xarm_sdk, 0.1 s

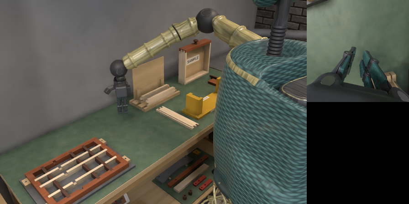R 692 291 89, 0 0 -100, 97 -26 0, 22. Base. Camera -533 703 876, 78 -38 -51, -45 -89 -2
arm.set_servo_cartesian([692.4, 290.7, 88.8, 180.0, -0.1, 74.9])
arm.set_gripper_position(170)
base.move(0.0, 0.0, 0.0)

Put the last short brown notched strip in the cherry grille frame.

arm.set_servo_cartesian([696.7, 255.4, 99.6, 180.5, -0.2, 72.4])
arm.set_gripper_position(193)
